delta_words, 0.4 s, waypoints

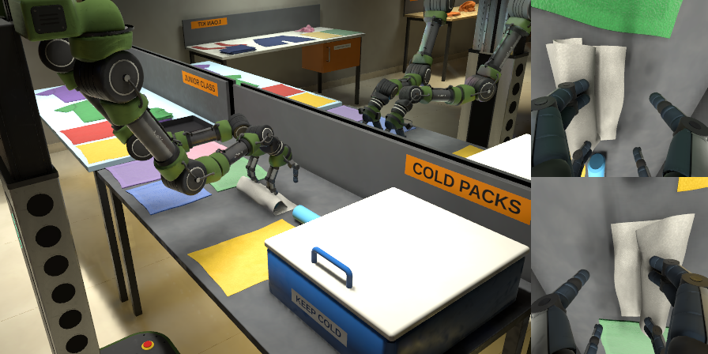R 40 771 1579, 11 99 7, -81 13 -57, 83, tips 0 -52 145, 12 49 147, -12 49 147. L -32 771 1687, 11 99 8, 81 -14 57, 84, tips 0 52 145, 12 -50 146, -12 -50 147. Base. Camera 1644, -2 42 91, 100 4 0

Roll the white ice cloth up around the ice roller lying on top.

R right 7 down 1 away 4 tipaway 0 open 2t500500500i500502500m500501500 L right 7 down 1 away 5 tipaway 0 open 1t500500500i500499500m500500500 B500500500
